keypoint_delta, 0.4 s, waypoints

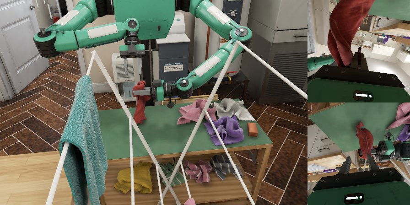R -110 464 1017, 2 79 -61, 100 0 3, 50. L -95 523 938, -100 8 5, -5 0 -100, 5. Base. Camera 1531, -2 53 85, 100 4 0

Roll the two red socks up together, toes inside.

R468486505517501496515501512 L510482483501500504501501494 B500500500
